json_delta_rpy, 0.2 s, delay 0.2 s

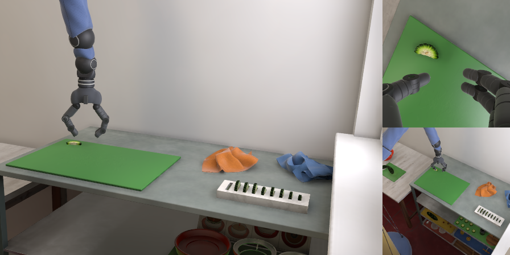R 414 -789 65, 0 1 -100, -37 -93 -1, 61, tips 0 -42 168, 15 41 169, -15 41 170. Base. Camera -1106 -301 515, 82 -51 -26, -52 -85 5

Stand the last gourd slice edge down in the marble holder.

{"arm": {"position": {"x": 20.2, "y": 8.5, "z": -10.2}, "rotation": {"roll": 0.3, "pitch": -0.3, "yaw": 2.8}}}
